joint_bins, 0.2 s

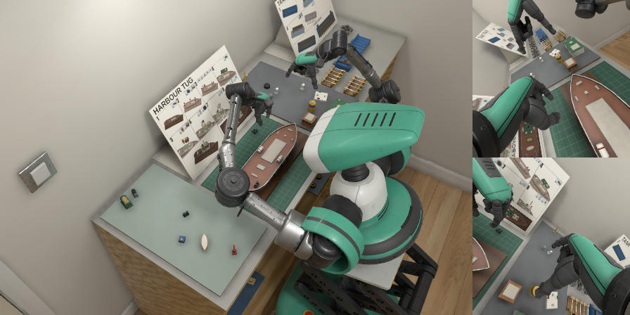R joints 66 73 1 122 81 -106 32, 468 -346 176, 1 1 -100, 100 -1 1, 72, tips 15 -12 123, 15 105 124, 6 44 74, -9 40 66, -21 39 60. L joints 122 7 -82 71 121 -71 -23, 510 -154 113, -15 -1 -99, 1 100 -1, 18, tips 15 -24 124, 15 -71 126, 6 -44 74, -10 -40 66, -22 -39 59. Torso joints 92. Base. Camera 26 771 1155, 35 -53 -77, -84 -55 0

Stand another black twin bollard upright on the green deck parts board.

127 128 128 128 128 128 127 190 128 128 128 128 128 128 128 128 128 128 128 128 128 128 128 121 110 129 92 132 114 108 48 128 128 128 128 128 128 128 128 128 128 128 128 128 128 128 128 128 128 128
